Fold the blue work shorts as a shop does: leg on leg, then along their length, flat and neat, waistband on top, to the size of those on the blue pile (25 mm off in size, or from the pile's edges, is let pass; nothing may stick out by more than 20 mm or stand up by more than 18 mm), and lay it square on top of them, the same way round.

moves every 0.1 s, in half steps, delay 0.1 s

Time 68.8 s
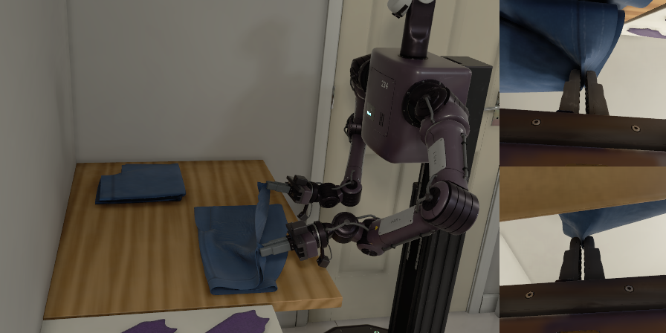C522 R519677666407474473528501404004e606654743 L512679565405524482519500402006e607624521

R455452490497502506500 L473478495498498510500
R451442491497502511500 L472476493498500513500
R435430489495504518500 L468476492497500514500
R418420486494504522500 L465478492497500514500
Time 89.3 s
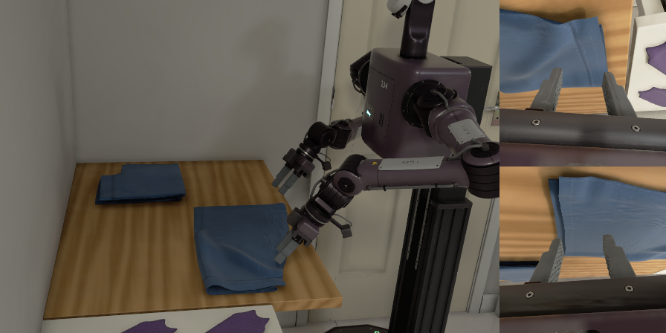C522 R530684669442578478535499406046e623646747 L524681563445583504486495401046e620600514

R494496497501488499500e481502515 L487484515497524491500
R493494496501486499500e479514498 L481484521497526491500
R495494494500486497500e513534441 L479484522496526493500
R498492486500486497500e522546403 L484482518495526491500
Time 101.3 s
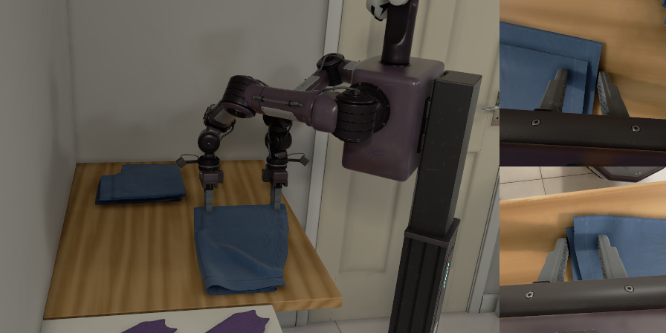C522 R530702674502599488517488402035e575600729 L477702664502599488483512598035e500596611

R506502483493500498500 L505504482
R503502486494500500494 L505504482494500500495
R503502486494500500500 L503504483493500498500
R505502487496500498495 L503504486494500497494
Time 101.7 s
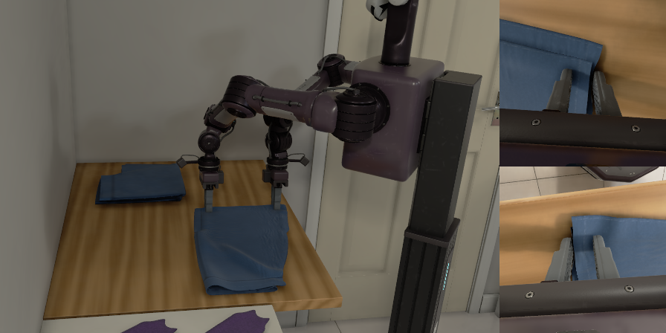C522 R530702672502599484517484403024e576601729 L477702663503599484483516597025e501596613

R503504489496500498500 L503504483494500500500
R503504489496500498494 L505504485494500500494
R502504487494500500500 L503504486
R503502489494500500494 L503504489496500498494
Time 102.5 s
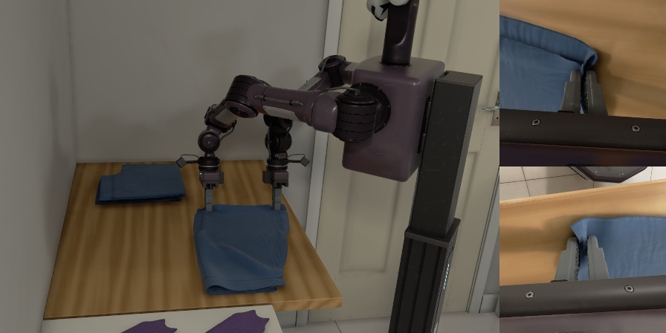C522 R531702669503598479517479404010e576602730 L477701660503598479483521596004e502596614

R501504499500500500495 L504508496
R501504499500500500495 L504506496501500499500
hold
hold
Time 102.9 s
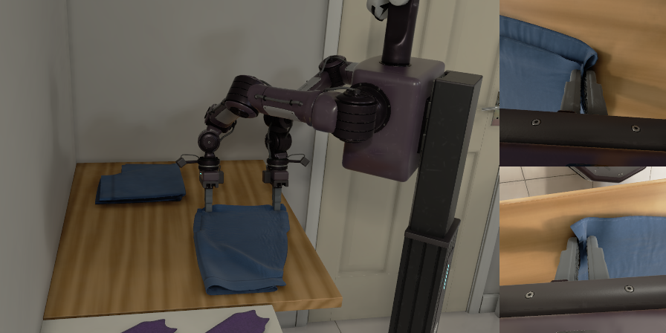C522 R531702669503598479517479404010e577602730 L477701660503598479483521596004e502596614

hold
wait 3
R504496496506500500500 L504498493503500500500
R504484493508500500500 L505488490507500502500
R503474489511500500500 L503478486510500502500
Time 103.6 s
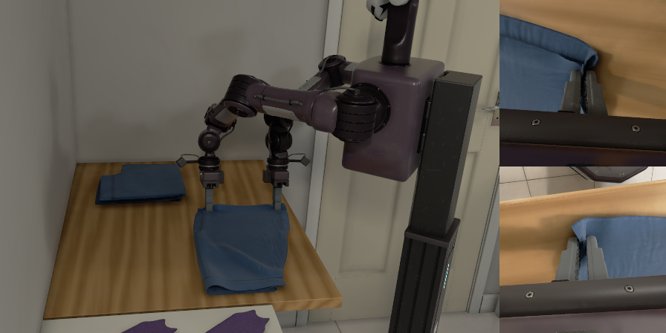C522 R531700669503598482517481403009e576601729 L478700659503598481483519597004e499594611

R503466486513500502500 L502468485513500502490
R505464482514500503500 L503464483514500501500
R505464482515500502500 L505464482514500501500
R504464480515500502500 L505466482514500503500
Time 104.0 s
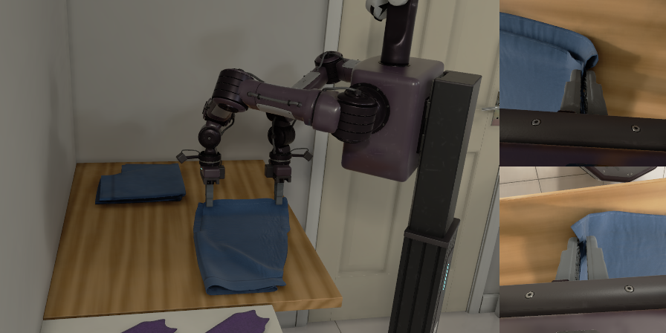C522 R532693665502600492517492402009e571597726 L478693656502600491483509598004e493588598

R504466477517502503500 L504466480517500503500
R502468476517502503500e455450454 L504466477517500503500e491490464
R504468475517500503500e454436445 L505468476517502503500
R505472476515500502500e462442448 L505472476517502503500
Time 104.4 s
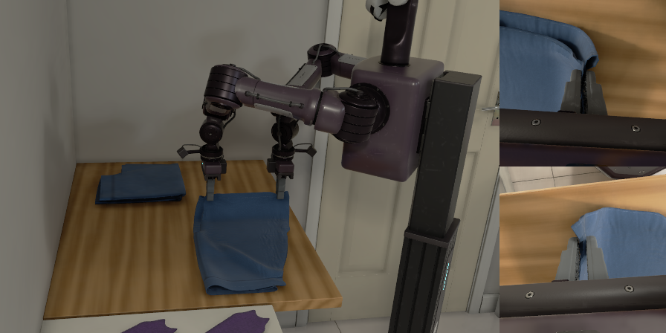C522 R532686661499600503516503401009e564591720 L479687652499600501484499599004e490584587

R505476476514502501500e467454446 L505474479515500502500
R504480480513502502500e473462454 L503478483513500502500
R503486486510500502500e482474463 L501484486510500502500
R503490492 L502490493
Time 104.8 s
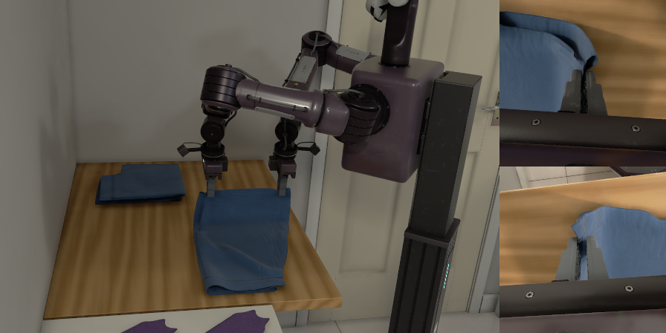C522 R532681656498599514515514402009e556579707 L479682647498599513485487598004e489581571

R501496499501500501500
hold
hold
hold
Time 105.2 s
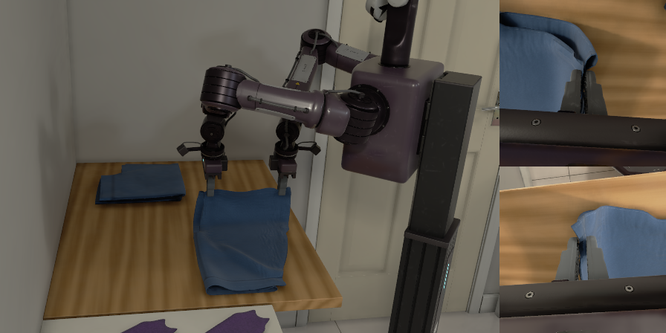C522 R532681656498599514515515402009e556578706 L479681647498599513484486598004e489581571

hold
L504498499
R504500499
hold
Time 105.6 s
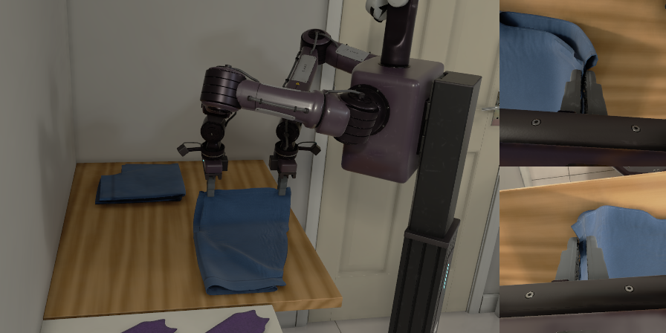C522 R532681656498599514515515402009e556578706 L479681647498599514484486598004e489581571

hold
hold
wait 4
B497505500
B490514501
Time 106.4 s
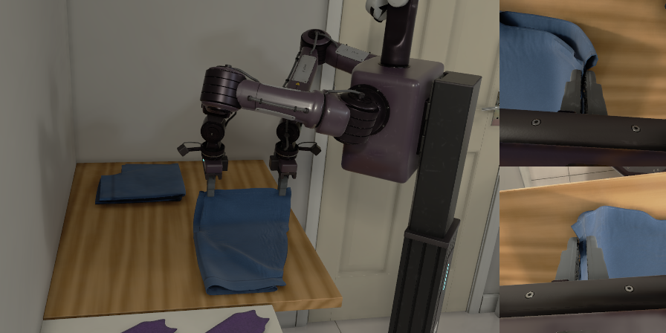C522 R532681655498599514515515402009e556578706 L479681647498599513484486598004e489581570

R503498497 B481525501
B473535500
L503496489 B467543500
L502498493503500500500 B464547501
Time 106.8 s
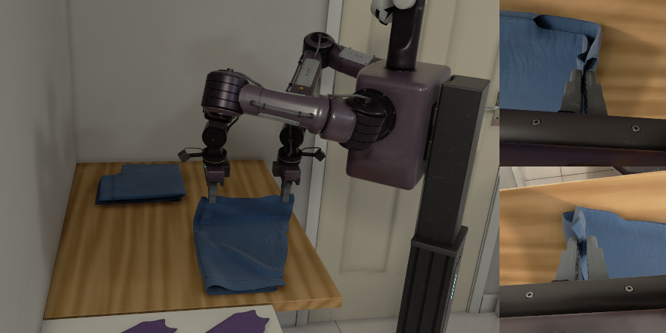C522 R535681641498599514515514402009e557578694 L481681632498599513484487598004e490581558

B464548501
B466545500
B469541500
B474533500
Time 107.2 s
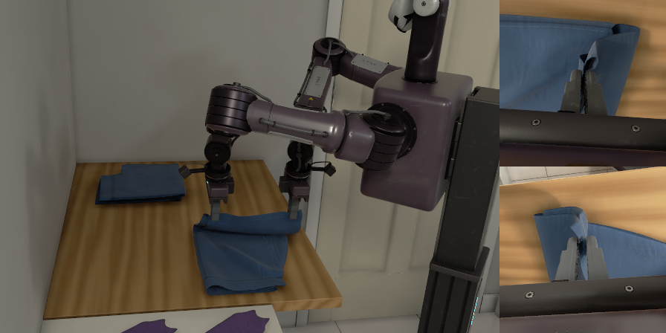C522 R538681614498599515516515402009e560578668 L484681605498599514484485598004e494581532

B481524500
B490513500
hold
hold
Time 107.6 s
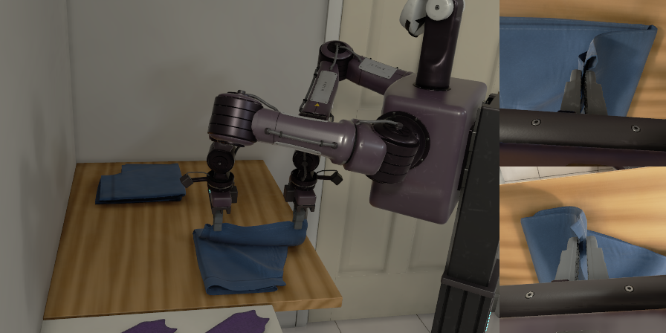C522 R540681602498599515516515402009e563578654 L486681594498599515484485598004e496581518

hold
hold
hold
hold
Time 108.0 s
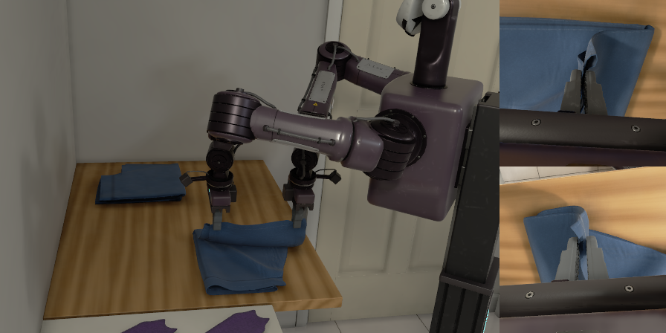C522 R539681604498599514515514402009e562578654 L486681595498599514484486598004e496581518

hold
hold
hold
hold
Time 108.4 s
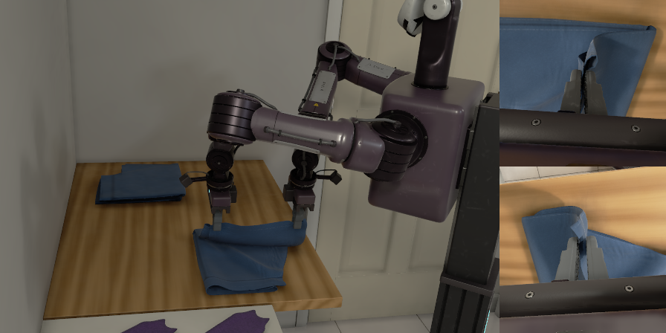C522 R539681603498599514516515402009e562578654 L486681595498599514484486598004e496581518

hold
R505500490501500501500e495494488 L505500490501500501500
R505504482504502502500e487490474 L505502482504502502500
R505506476504504502500e483488461 L505506473507504502500
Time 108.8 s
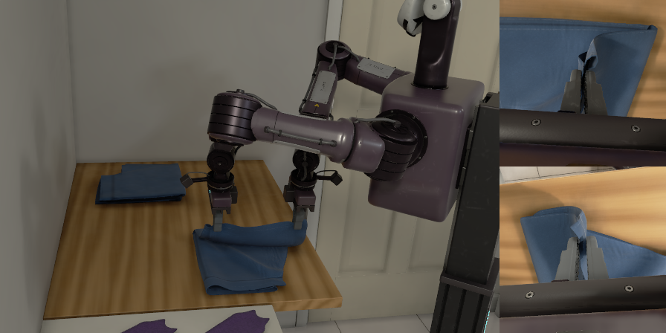C522 R540682602497599515515515402009e562578653 L486682594497599515485485598004e496581517

R505510473506504503500e482496460 L505510470507504502500
R508514473507504502500e480508458 L507514472506504503500
R508516473507504502500 L507516472506504503500
R507518475506502503500 L507518472506502503500
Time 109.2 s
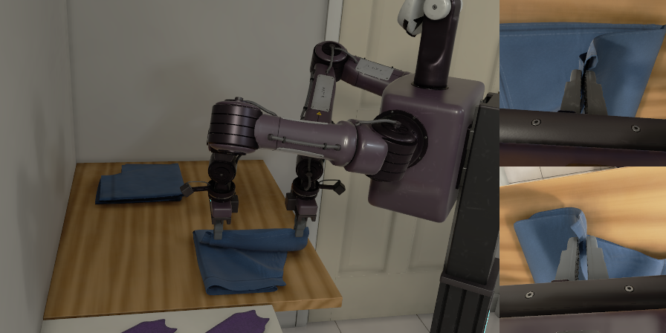C522 R540684596497598520512520403009e557577644 L487684587496598520488480597004e496582509

R507522475504502502500 L507520475506502500500
R505524479504502502500 L506524478506502500500
R506526480504502502500 L506524480504502502500
R505524485504502502500 L506522483504502502500
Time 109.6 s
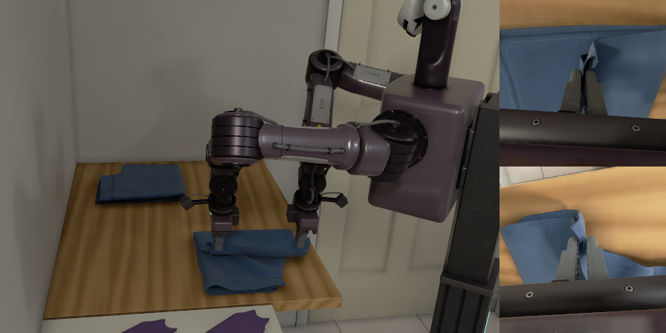C522 R541690591496597524510524403009e554581636 L488690582496597524490476597004e497586501

R505520487504500502500 L505518487
R504510493 L502510493501500501500
L503502497
hold
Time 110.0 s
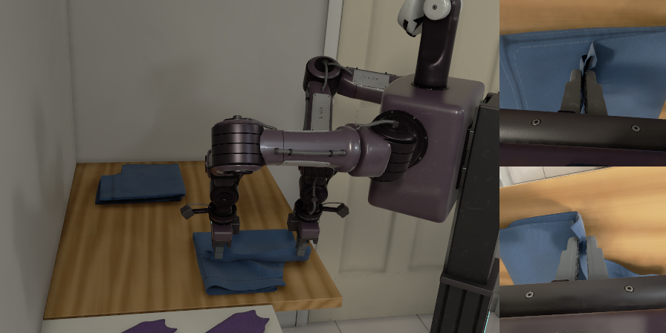C522 R541693588495596526510526404009e552585630 L488693579496597525490474596004e498588498

hold
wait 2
L501498501
R503500503
hold
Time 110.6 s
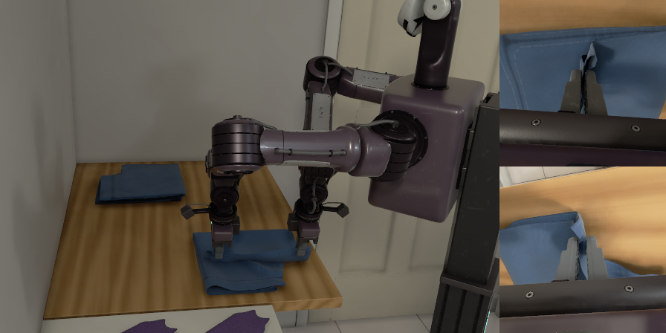C522 R541693589496597526510526404009e552585630 L488693580496597525490474596004e498588498

hold
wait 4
R503502497497500500500 L503500497
R503504492494500500500 L504504493
R505506487492502500500 L503506489e503516486
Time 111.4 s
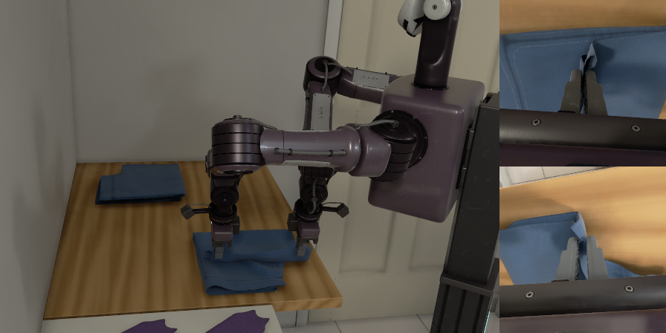C522 R541693588496597525510525404009e552585631 L488693579496597525490474596004e498588498

R503508486490502498500 L503506486e503520486
R503510486490500498500 L503506486
R505510487492500500500 L503506489
R505510487492500500500 L503506489
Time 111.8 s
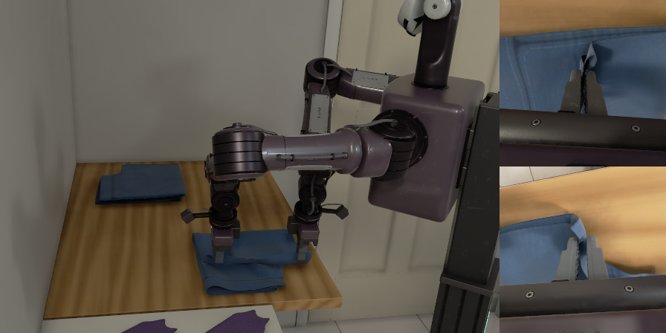C522 R542695585497598518509519402009e552587633 L488695577496597525490474596004e498591495

R503506492493500498500 L505504490501502501500
R503502494 L503502494
L501500499500500500500
hold
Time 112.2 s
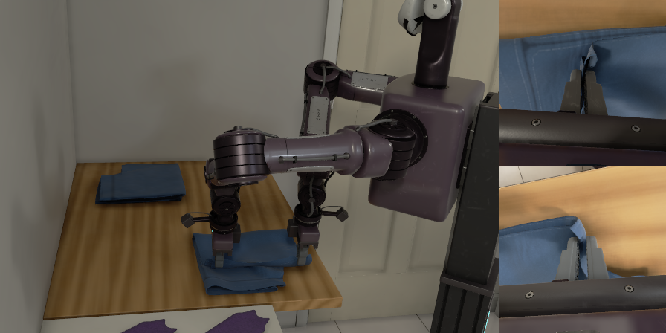C522 R542697583498599514509514401009e553588635 L488696575495596526491474596004e499591492

L503498500
R501498501500500500521 L503498500500500500526
hold
hold
hold
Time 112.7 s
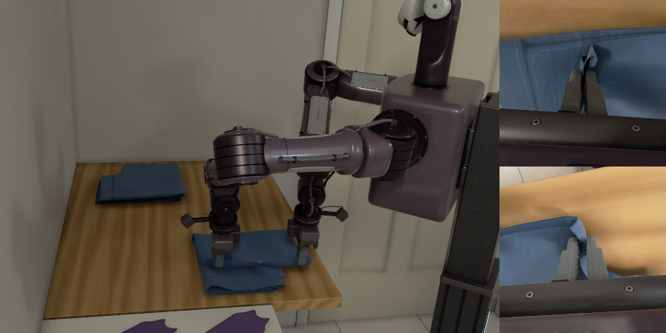C522 R542697583498599514509514401009e553588635 L488696575496596526491474596004e499591493

R504500502
hold
R504500499 L503498500
R505498487494498500500e501514504 L505498487496500501500
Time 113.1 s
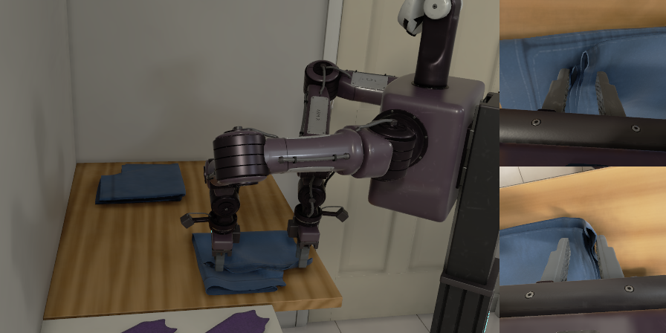C522 R542697583498599514509514401030e553588635 L488696574496596526491474596030e499591492

R505498476490496498500e502522514 L507496475492500500500
R507500472489496497500e502532517 L507494469490500498500
R505498470487494498500 L507490469489498497500
R505490473487494498500 L508486471487498498500
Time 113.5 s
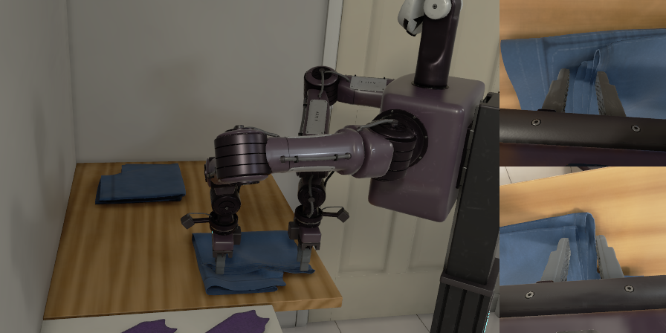C522 R543697578499600507512507401030e553593637 L489696569497598520490480597030e500590491

R504478475489496500500 L507478475487498498500
R504462480490496498500 L504464477486496497500
R503450486490496498500 L503454483486496497500
R503448494493496498500 L503452492487496498500
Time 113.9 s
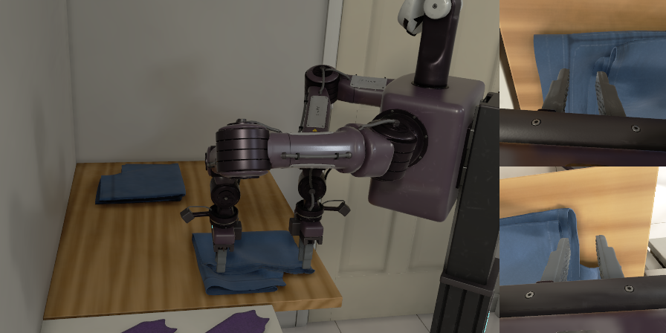C522 R543691573500600498516498401030e554592640 L489690563498599510488489599030e500587491

R501450501e507462513 L503454500490496498500
R501452507497500500500e509458513 L500456506493496498500
R498454510497500500500e512468519 L498456507493498498500e495478521
R497456514497500500500e512476522 L497458511494498500500e496474525
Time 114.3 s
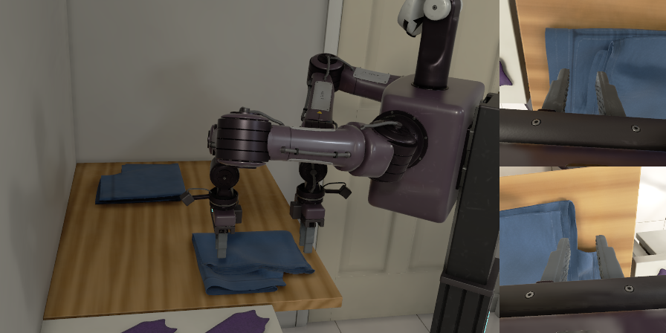C522 R543680573501600495517495402030e556585643 L489680563499600504485496599030e500583493

R498460515497500500500e513480523 L497460517496498498500
R497466517e512482519 L497466517496498498500
R497470514499500499500 L495470515
R500482508 L498482510
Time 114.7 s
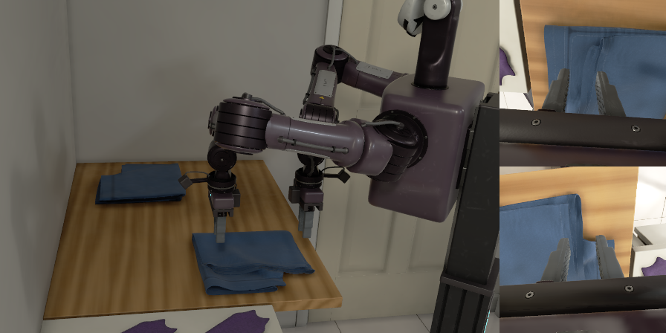C522 R541672577501600493517493402030e559580648 L488672567500600500483500599030e499578497

hold
hold
R506500497496500498504 L509500497494500500504
R510502493492502497500 L513502496490500498500e496486531
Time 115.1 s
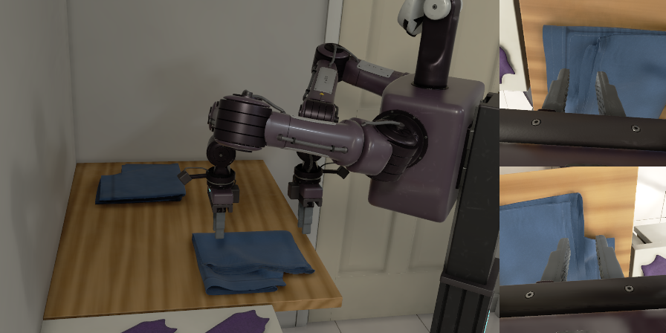C522 R541671577502600492517492402030e560579650 L488671567500600499483501599030e499577499

R513504493489502497500 L516502496487500495500e496482537
R514504492487502498500 L517502495485500495500e496484539
R516504488486502497500 L520504492483502497500e494490541
R518502484485500495500 L522504491482502495500e496488545
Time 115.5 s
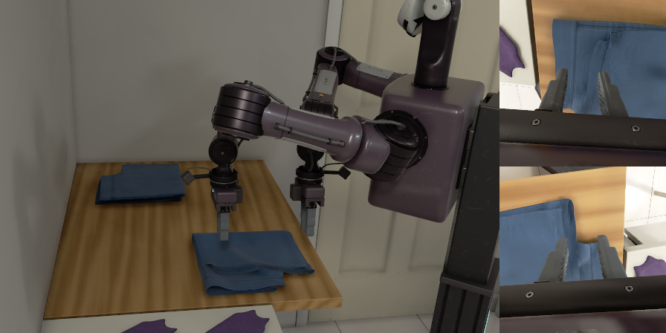C522 R543672575504599484516484403034e561582653 L491672566503599489484511598034e498574505

R518502484485500495500 L523504490482502495500e500480552
R519504485483502494500 L523504492480502494500e501482554
R519504485482502495500 L523502492480502494500e502486558
R520504487482502495500 L524502491480500494500e505484558
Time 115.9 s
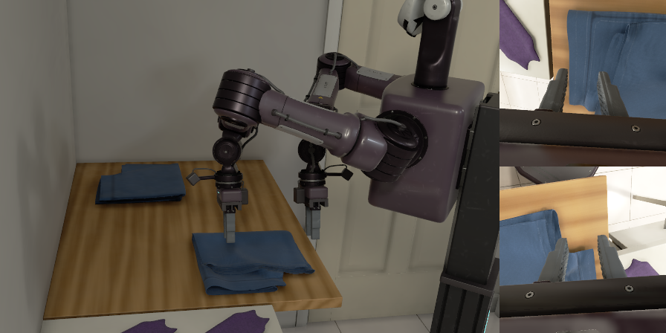C522 R547673571508595470514469406034e564588660 L496673563507596473487528595034e499569518

R519504485483502494500 L524502491480500494500e509482563
R519504485483502494500 L524502491480502494500e511486561
R519502485483502497500 L522502491482502495500e509496557
R517502486483500497500 L520502492482502495500e509498554
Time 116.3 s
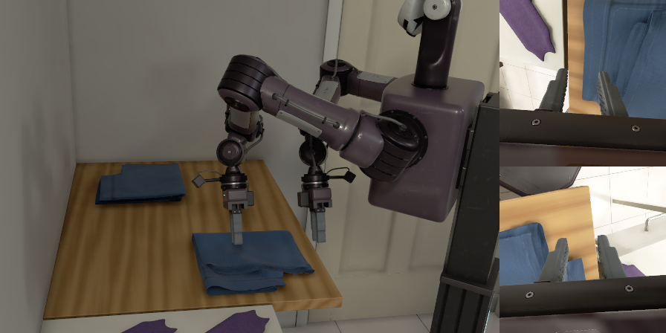C522 R550674568511591459511458410034e567592663 L500674562511591461489540591034e500566528

R515502486485500495500 L520502492483502494500e511498553
R513502488487502495500 L519502494485502495500e511500547
R513502491489502497500 L516502494487500498500e509506539
R512502492492500497500 L513500493490500498500
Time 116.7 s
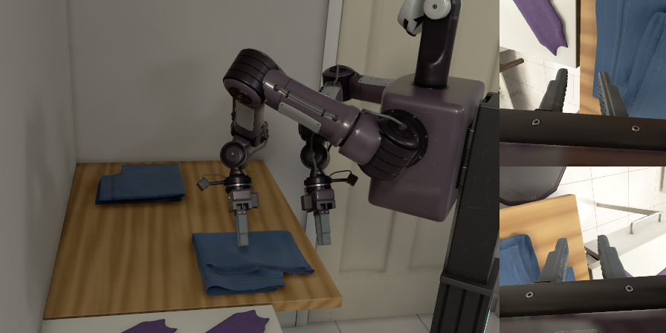C522 R553674565513585450509448415034e570597667 L504674560513585450491552585034e503566538

R507500493496500498500 L507498496494500497500
hold
L501500499
hold
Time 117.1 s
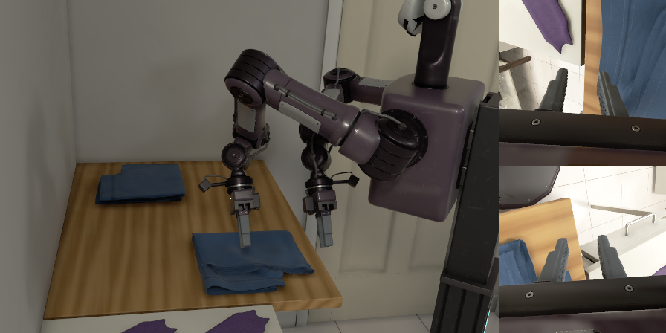C522 R554674564514584447508446416034e572599668 L504674560514583447492555583034e504567541

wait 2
B502499501
B507494502
B516487503
B524480504
